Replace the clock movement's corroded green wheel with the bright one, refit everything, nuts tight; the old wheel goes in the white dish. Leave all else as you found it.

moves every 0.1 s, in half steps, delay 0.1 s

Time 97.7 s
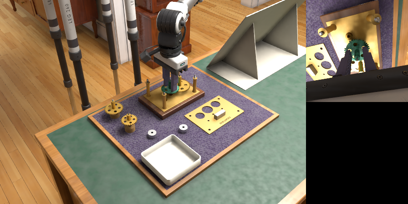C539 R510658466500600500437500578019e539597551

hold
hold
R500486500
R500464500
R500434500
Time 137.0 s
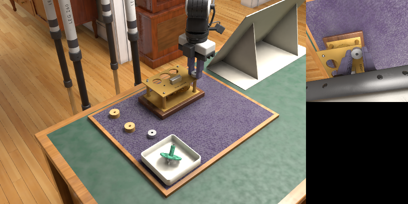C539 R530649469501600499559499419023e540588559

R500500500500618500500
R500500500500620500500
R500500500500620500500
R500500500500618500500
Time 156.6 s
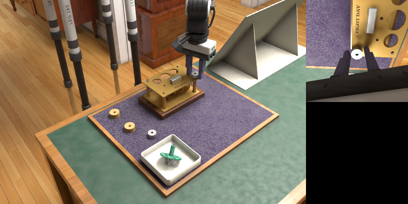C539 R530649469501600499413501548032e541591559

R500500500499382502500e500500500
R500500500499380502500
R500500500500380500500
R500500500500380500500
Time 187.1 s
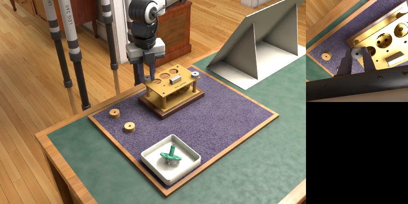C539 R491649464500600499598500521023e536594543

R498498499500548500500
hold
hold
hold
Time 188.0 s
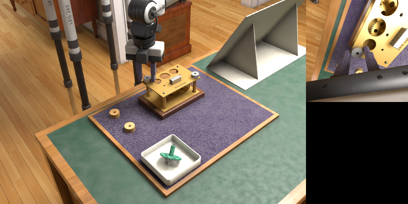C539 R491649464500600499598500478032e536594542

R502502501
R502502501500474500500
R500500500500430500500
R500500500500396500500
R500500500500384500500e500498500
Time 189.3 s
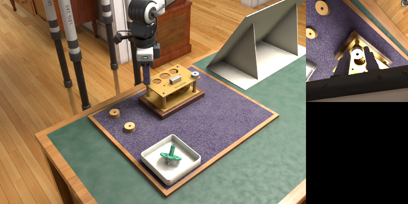C539 R491649464501600499488501599032e536590543

R500500500499382502500
R500500500500382500500
R499500502500382500500
R500500500500382500500
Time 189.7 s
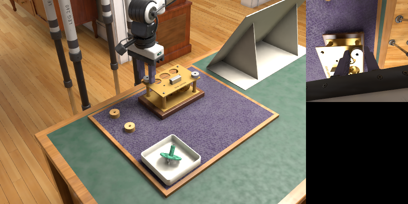C539 R491649464501600499418501557032e536588543

R500500500500382500500
R500500500500382500500e499492502
R500500500500380500500
R500500500500380500500
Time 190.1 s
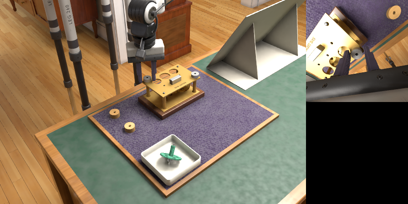C539 R491649464501600499403500477032e535586543

R500498500500382500500
R500498500500384500500
R502500501500382500500
R500500500500382500500e499490502
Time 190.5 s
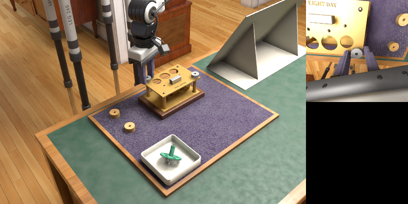C539 R491649464501600499453500412032e535582543

R500500500500382500500
R500500500500382500500
R500500500500406500500
R500500500500452500500
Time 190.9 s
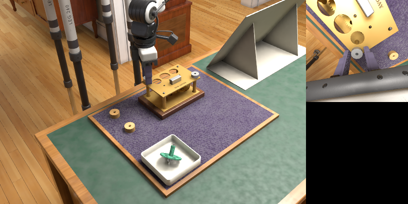C539 R491649464500600499535499406032e534579543

R500500500500486500500
hold
hold
R500500500500502500468
hold
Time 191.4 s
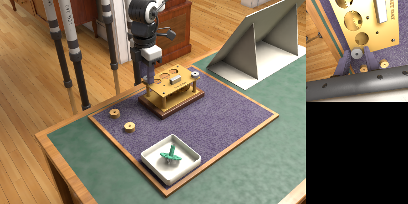C539 R491649464500600499555499416032e534578543

hold
hold
hold
R500500500
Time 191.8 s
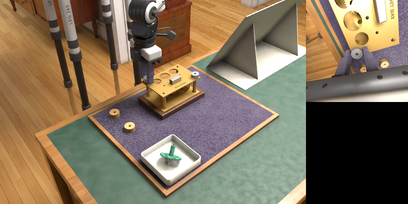C539 R491649464500600499554499416029e534578543

hold
hold
R500500500500524500500
R500500500500570500500
R500500500500604500500
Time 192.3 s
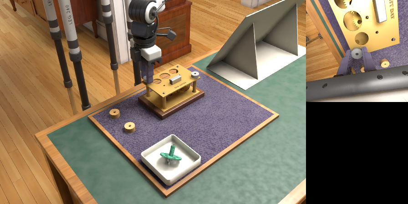C539 R491649464500600499549499413023e534578543

R500500500500616500500
R500500500500618500500
R500500500500618500500
R500500500500618500500
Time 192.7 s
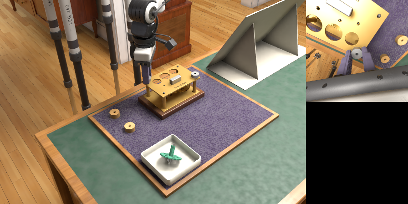C539 R491649464500600499473499404023e535581543

R500500500500618500500
R500500500500618500500
R500500500500618500500
R500500500500620500500e503520499
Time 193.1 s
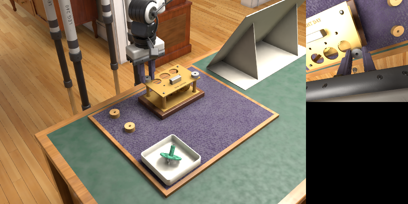C539 R491649464501600499410500456023e535585543

R498500499500620500500
R498500499500618500500
R498500499500618500500
R498500499500618500500
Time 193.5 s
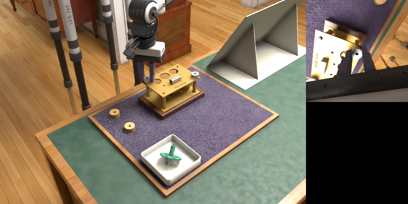C539 R491649464500600499404501529023e536588543

R498500499500618500500
R498500499500618500500
R498500499500618500500
R498500499500618500500
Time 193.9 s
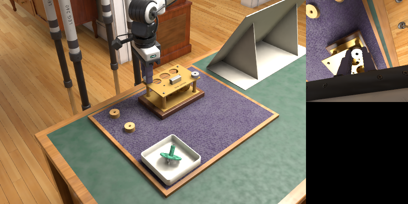C539 R491649464500600499467501594023e536590543

R498500499500618500500
R498500499500620500500
R498500499500620500500
R498500499500618500500
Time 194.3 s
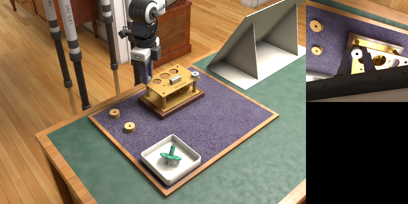C539 R491649464500600499539501592023e536592543

R498500499500618500500
R498500499500618500500e502514501
R498500499500618500500
R498500499500594500500
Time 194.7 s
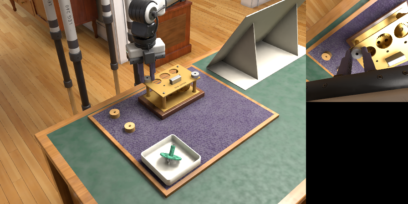C539 R491649464500600499598500521023e536594543

R498500499500548500500
R498500499500514500500
hold
hold
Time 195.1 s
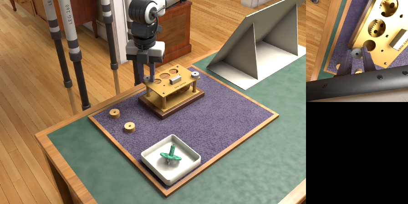C539 R491649464500600499598500479023e536595543

R498500499500500500510
R498500499500500500509
hold
R500500500
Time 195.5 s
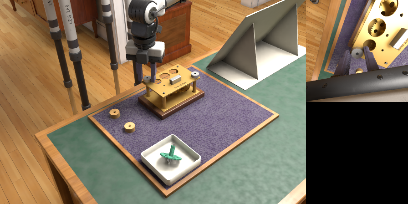C539 R491649464500600499598500478033e536595543

R502500501500472500500
R502500501500428500500
R500500500500394500500
R500500500500382500500
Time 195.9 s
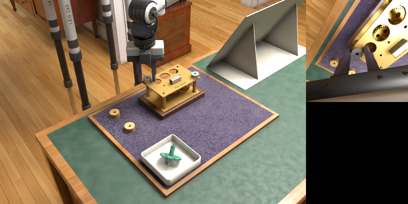C539 R491649464500600499599500511032e536594543

R500500500500380500500e500500500
R500500500500380500500
R500500500500380500500
R500500500500380500500
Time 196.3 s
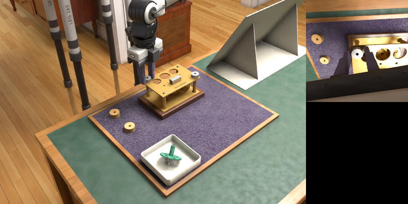C539 R491649464500600499565500576032e536593543

R500500500500380500500
R500500500500380500500
R500500500500380500500
R500500500500380500500
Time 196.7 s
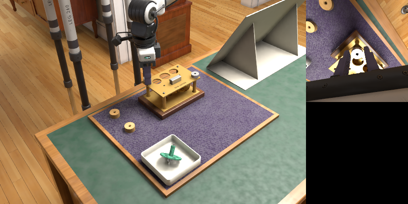C539 R491649464501600500475501597032e536591543

R500500500498380499500e501496503
R500500500498382499500
R500500500499382502500
R500500500499380502500
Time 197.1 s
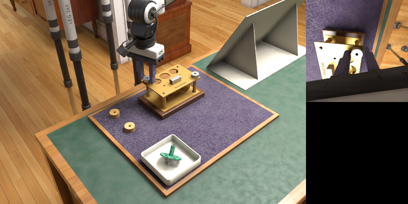C539 R491649464501600499411501545032e536589543

R500500500500380500500
R500500500500380500500
R500500500500380500500
R500500500500380500500
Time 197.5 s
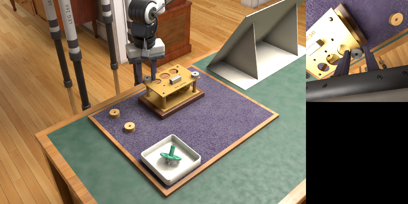C539 R491649464500600499408500462032e536586543

R500500500500380500500
R500500500500380500500
R500500500500406500500
R500500500500452500500
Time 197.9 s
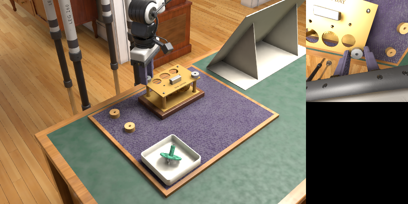C539 R491649464501600499459499409032e535582543

R500500500500486500500
hold
hold
R500500500500502500468
Re502510501
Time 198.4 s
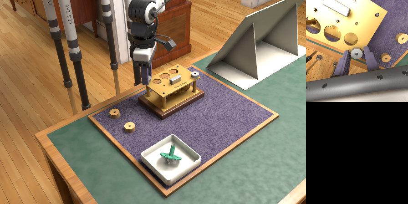C539 R491649464501600499479499402032e535581543

R500500500500500500500
hold
hold
hold
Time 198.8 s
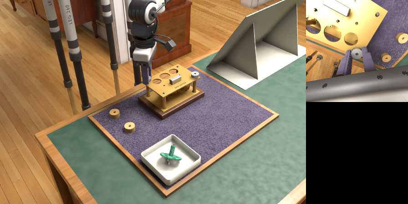C539 R491650464501600499479499402023e535582543

R500498500500526500500
R500498500500572500500
R500498500500606500500
R500498500500618500500
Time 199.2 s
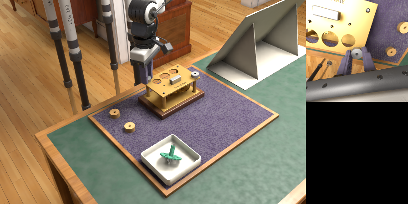C539 R491650464501600499449500414023e535583543

R500498500500620500500
R500498500500620500500
R501498498500620500500
R499498497500620500500
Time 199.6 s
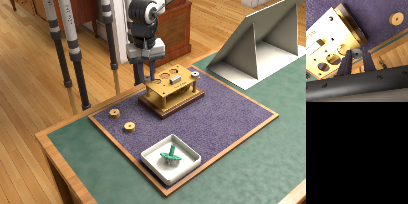C539 R491650464500600499402500482023e536586543

R499498497500620500500
R498498499500620500500
R498498499500620500500
R498498499500620500500
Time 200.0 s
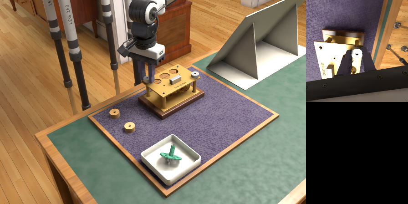C539 R491650464500600499416501554023e536589543

R498498499500620500500
R498498499500620500500e501516498
R498498499500620500500
R498498499500620500500
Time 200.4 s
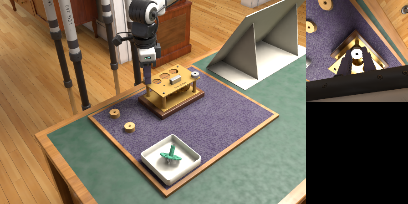C539 R491650464500600499486501599023e536591543

R498498499500622500500
R498498499500622500500
R498498499500622500500
R498498499500622500500
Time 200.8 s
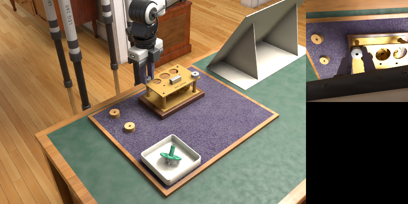C539 R491650464500600499573500568023e536593543

R498498499500596500500
R498498499498552499500
hold
R498498499500504500500
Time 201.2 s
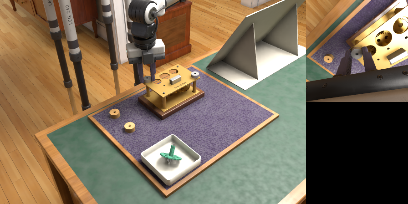C539 R491650464501600499598500522025e536594543

hold
hold
R498498499500500500525
hold
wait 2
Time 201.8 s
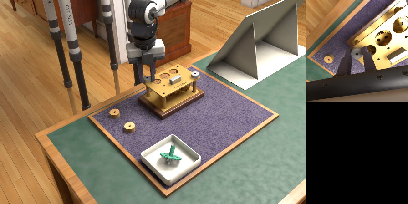C539 R491650464501600499598500521025e536594543

hold
R502500501500500500500
R502502501
hold
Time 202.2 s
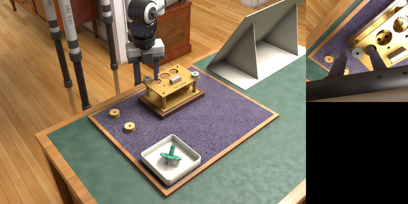C539 R491649464501600499598500520050e536594543

R499488504
R498464506
R494436515
R490414526
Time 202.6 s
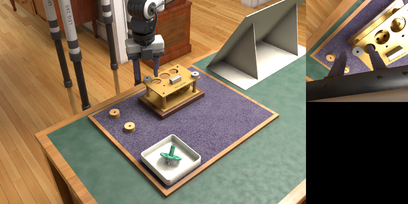C539 R491645465500600499598500520050e536592543

R488412532
R489428528
R493454519
R496480509
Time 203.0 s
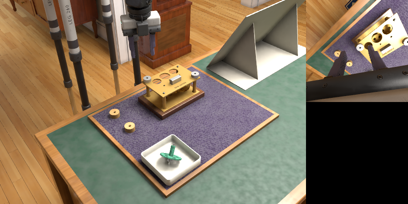C539 R488628471501600499598500520050e536584546

hold
hold
hold
hold
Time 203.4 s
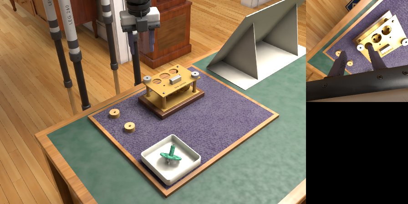C539 R488627471500600499598500520050e536582547

hold
hold
hold
hold
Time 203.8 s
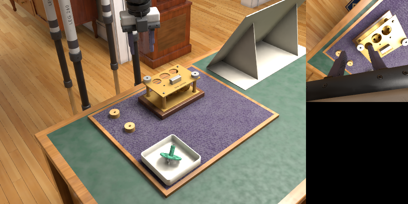C539 R488627471500600499598500520050e536582547

done
